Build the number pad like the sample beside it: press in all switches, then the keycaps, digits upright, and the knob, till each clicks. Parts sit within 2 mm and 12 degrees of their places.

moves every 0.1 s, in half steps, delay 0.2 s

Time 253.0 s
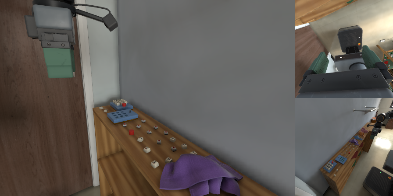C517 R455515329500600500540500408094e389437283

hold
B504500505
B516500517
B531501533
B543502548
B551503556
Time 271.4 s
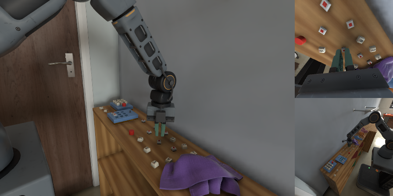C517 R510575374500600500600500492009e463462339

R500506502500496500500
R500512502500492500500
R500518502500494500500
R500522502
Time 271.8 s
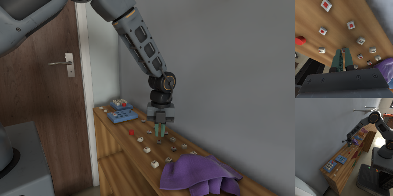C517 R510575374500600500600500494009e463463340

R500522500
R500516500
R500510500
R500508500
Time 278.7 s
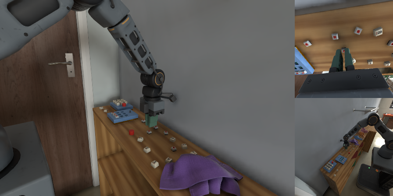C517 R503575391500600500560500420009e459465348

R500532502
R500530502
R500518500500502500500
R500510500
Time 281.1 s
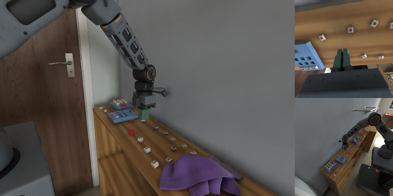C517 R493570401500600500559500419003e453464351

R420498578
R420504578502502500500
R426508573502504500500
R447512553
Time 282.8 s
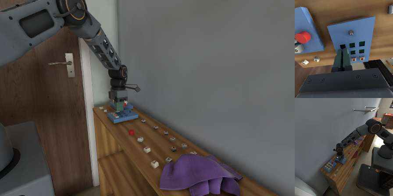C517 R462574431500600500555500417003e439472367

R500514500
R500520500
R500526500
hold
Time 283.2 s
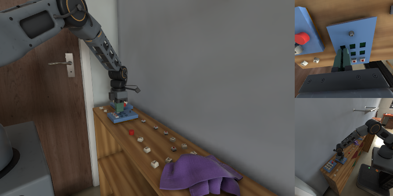C517 R462576431500600500555500417003e439473368

R502526500
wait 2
R500514500
R500504500498500500510
R500500500498500500507
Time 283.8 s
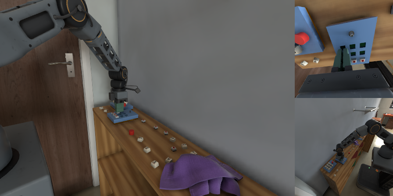C517 R462576431499600500555501417003e440474368

hold
hold
hold
R500490500
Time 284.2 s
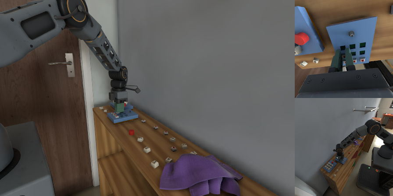C517 R462576431500600499555500417009e439474368

R504482499
R519478490
R538480478502502500500
R562484461
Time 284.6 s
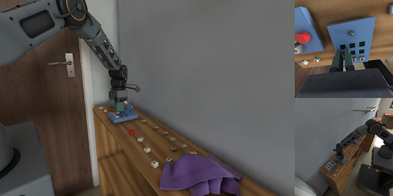C517 R462574431500600499555500417009e439473367

R584488448500502500500
R593492444
R591496443
R591500443499502498500
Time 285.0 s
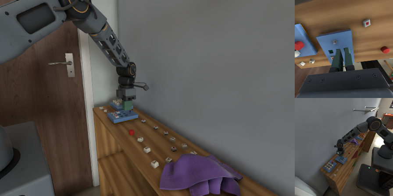C517 R475570423500600500554501416009e445469362

R593504444
R593512444500502500500
R588516447
R562520461
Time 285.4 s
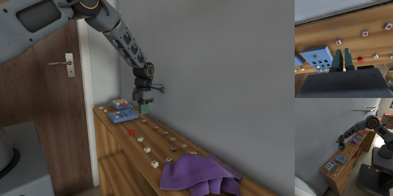C517 R496570410500600500553500415009e455469356

R531520481
R512512494
hold
hold
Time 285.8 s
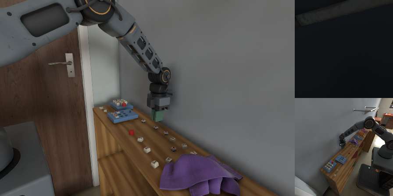C517 R510574402500600500553500415009e463473353

hold
hold
R500516500
R498532501
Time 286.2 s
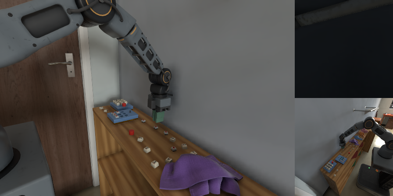C517 R510575402500600500553500415009e463474353

R500530502
R500518500
R500512500
R500508500
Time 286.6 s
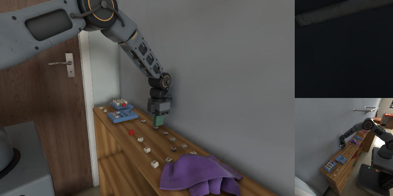C517 R510579402500600500553500415009e464477354

hold
R500502500500498500491
hold
R500502500500500500500
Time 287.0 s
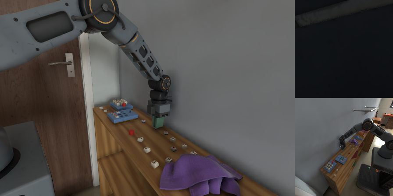C517 R510581402500600500553500415009e464478354

hold
hold
hold
hold
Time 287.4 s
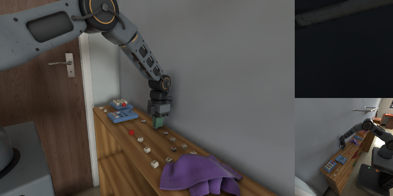C517 R510581402500600500553500415003e464478354

hold
R500488500
R496474501
R484462507
R465458519
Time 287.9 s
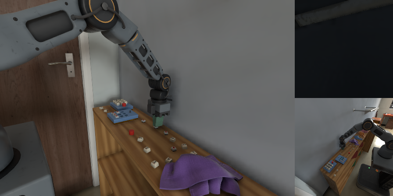C517 R510579402500600500553500415003e464477354

R432462536
R404468552500498500500
R390480559
R387490560
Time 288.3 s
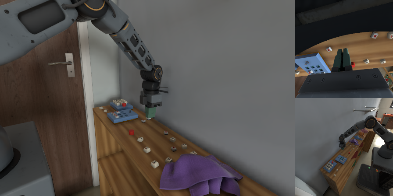C517 R499571408500600500553500415003e458471354

R389498561500498502500
R394504558
R423510542
R453514524
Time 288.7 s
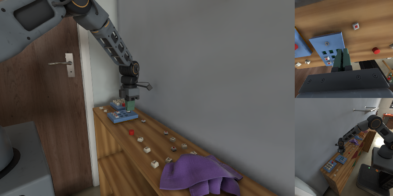C517 R474569421500600500555499416003e446467360

R481510510
hold
hold
hold
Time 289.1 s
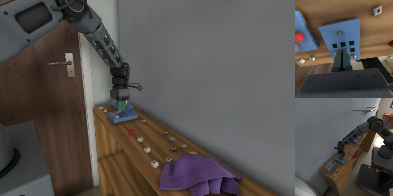C517 R465571426500600500555500416003e440469364

hold
R500508500
R500516500
R502516500
R502512500
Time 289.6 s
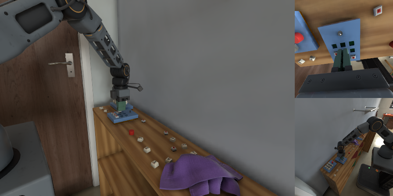C517 R465572425500600500555500416003e441469364

R500510500
R500510500
R500512500
R500514500
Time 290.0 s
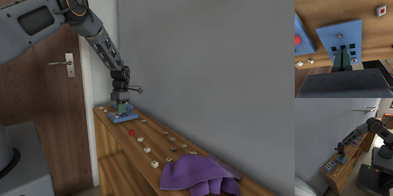C517 R465575425500600500555500416003e441471365

R500522500
R500528500
hold
hold
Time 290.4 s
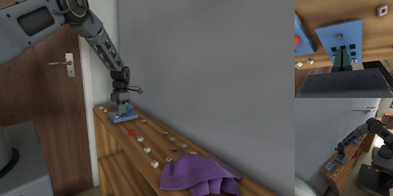C517 R465576425500600500555500416003e441471365

R500514500500500498500
R500504500500500498510
R500502500500500500507
hold
hold
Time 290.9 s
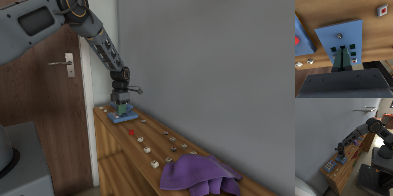C517 R465576425500600500555500416003e441471365

R502500499
R500492500
R503482497
R514476483
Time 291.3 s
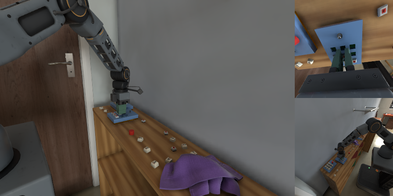C517 R465576425500600500555500416009e441471365

R530476466500502500500
R554480445500504500500
R571486424500506500500
R577490415500506500500
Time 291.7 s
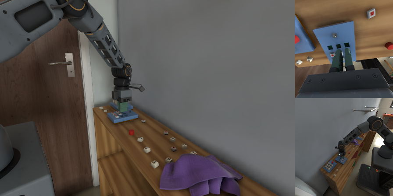C517 R469571422500600500554500416009e442467362

R579494416500506498500
R580498414498506500500
R579500416498506500500
R579502416500506500500
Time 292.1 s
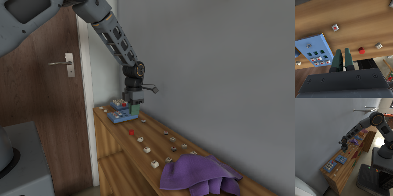C517 R486569404500600501550500414009e449462352

R579502416500506500500
R577506415498506500500
R577510415499506498500
R577514415500508498500
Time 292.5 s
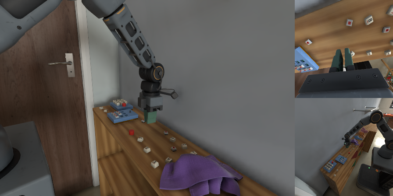C517 R503569385499600501546501411009e458461343

R574518421500506500500
R552520444498504500500
R530520470
R511512488
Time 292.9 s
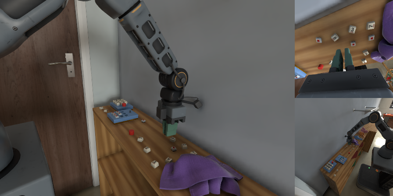C517 R520572367500600501542501409009e467464335

hold
R500500500
hold
R500502500
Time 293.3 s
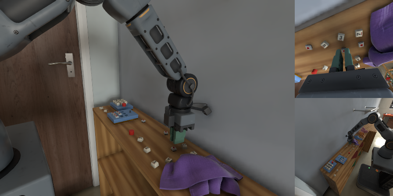C517 R524575363500600500541500409009e470466334

R500516502500502500500
R500530502
R501528502500502500500
R500520500
R500512500
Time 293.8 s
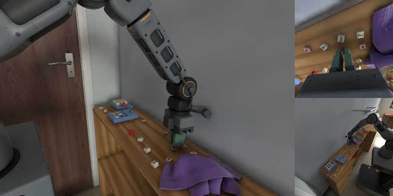C517 R524578363500600500540500408009e471468334

R500506500
R500502500
R500502500500500500491
hold
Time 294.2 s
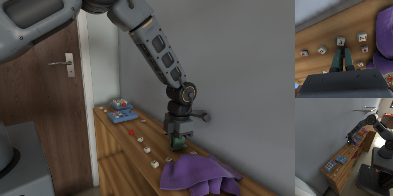C517 R524581363500600500540500408009e473470335

hold
hold
hold
hold
hold
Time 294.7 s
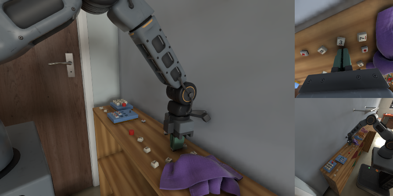C517 R524581363500600500540500408003e473470335

hold
R500488500
R498474501
R489464510
R476462523500498500500
R454464547500494500500
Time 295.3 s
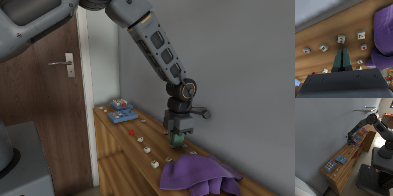C517 R524577363500600500540500408003e471468335

R435468569500494500500
R426474579500494500500
R427482577501492502500
R424488579501492502500
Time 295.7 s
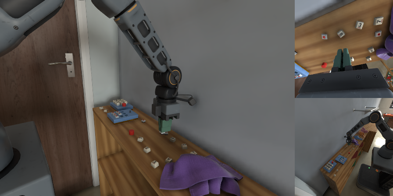C517 R513570375501600500543499410003e464462338

R424494579500494500500
R424496581500494500500
R426496579502494500500
R427500577502492500500
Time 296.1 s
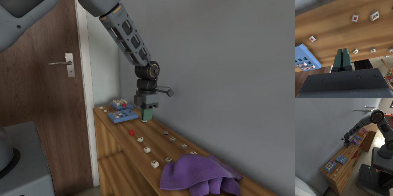C517 R495567393501600499548499412003e455460345

R424504579500492502500
R424510581500494502500
R429514574502494500500
R448516554
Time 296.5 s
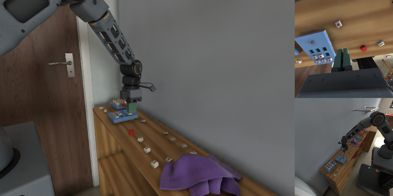C517 R479568410500600499552499415003e447461354

R472516531500498500500
R491510512
hold
hold
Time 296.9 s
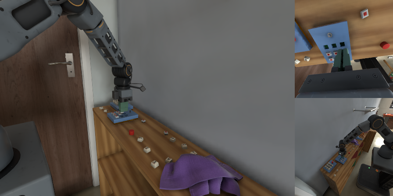C517 R469571420500600500555499416003e442466361

hold
R500500500
R500502500
R500508500
R502514500
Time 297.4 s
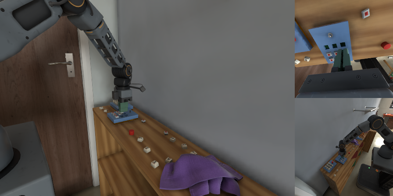C517 R469571420500600500555500416003e442466361

R502514500
R500512500
R500510500
R500510500
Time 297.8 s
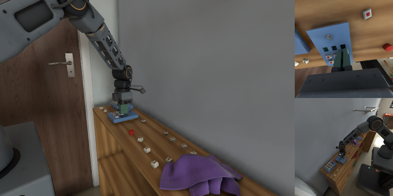C517 R469574420500600500555500416003e442468362

R500512500
R500514500
R500522500
R500528500
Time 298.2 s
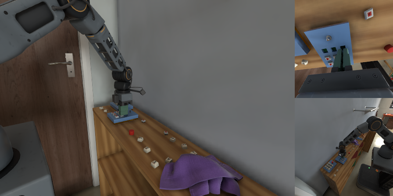C517 R469575420500600500555500416003e443469363

hold
hold
R500514500
R500504500500500500510
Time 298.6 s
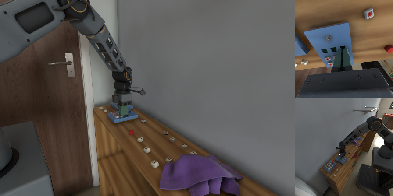C517 R469576420500600500555500416003e443469363

R500502500500500500507
R500500500
hold
hold
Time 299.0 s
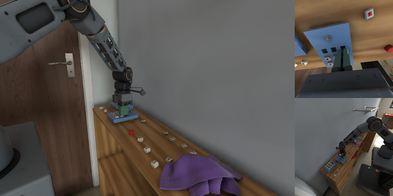C517 R469576420500600500555500416005e443469363

R500492500
R503482497502498500500
R514474483502488500500
R531476464500476500500
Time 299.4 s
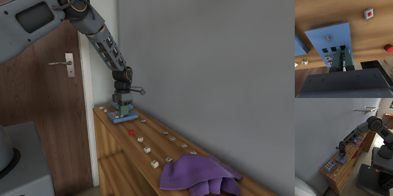C517 R469574420500600500555500416009e443469362

R555480439498460500500
R572486418500448500500
R581490408500442500500
R581494408500442498500
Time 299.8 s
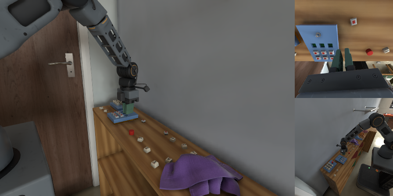C517 R478570410500600500573500432009e445464357

R583496408500440498500
R581498408498440500500
R581502410498442500500
R581504410499442498500
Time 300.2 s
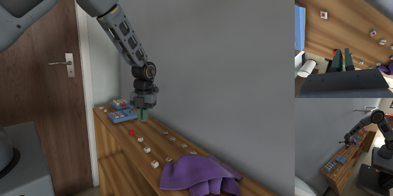C517 R496568390500600501596501470009e453459346

R581506408499440498500
R581510408500440500500
R581516410500440500500
R575520415499444498500
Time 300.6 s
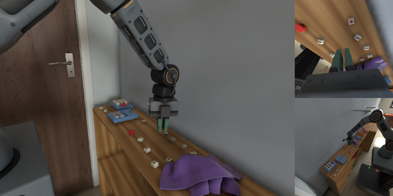C517 R514569369500600500599500515009e462460337

R555522439499460498500
R532520466498478500500
R513512487498490500500
hold
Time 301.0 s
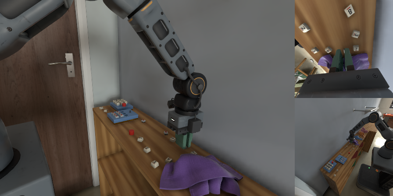C517 R528574354500600500588500548009e471465329

hold
hold
R500518502
R500532502502502500500
R502530500
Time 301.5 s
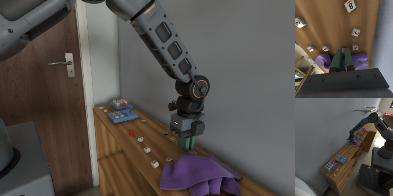C517 R529575353500600500586500551009e472466329

R500518498
R500510500
R500508500
hold
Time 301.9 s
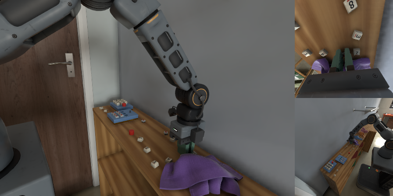C517 R529580353500600500587500550009e475469329

hold
R500502500500500500491
hold
hold
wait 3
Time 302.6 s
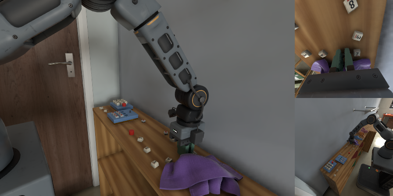C517 R529581353500600500587500550009e475470330

hold
hold
R500488500
R498474501
R489464514
